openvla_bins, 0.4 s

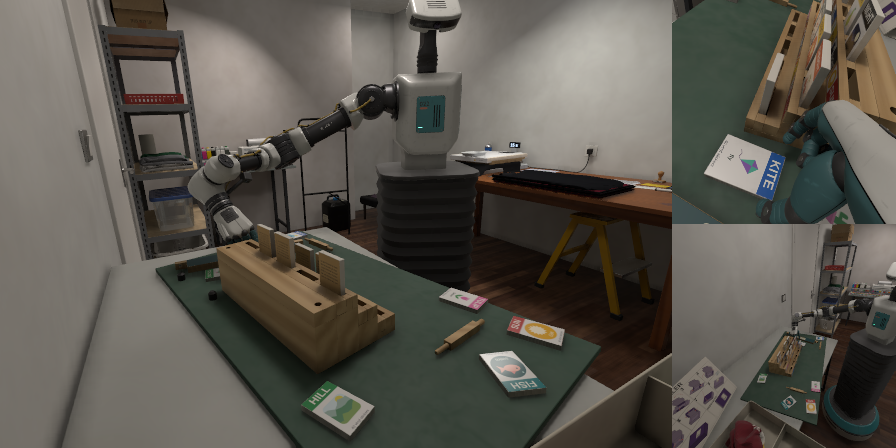R -210 75 923, 33 84 43, 54 21 -82, 43, tips 15 7 124, 15 87 125, 6 43 74, -10 40 66, -22 39 59. Base. Camera 387, -4 -96 -29

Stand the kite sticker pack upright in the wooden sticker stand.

129 144 132 128 126 127 115 128 128 128 128 128 128 128 128 128 128 128 128 128 128 128 128 128 128
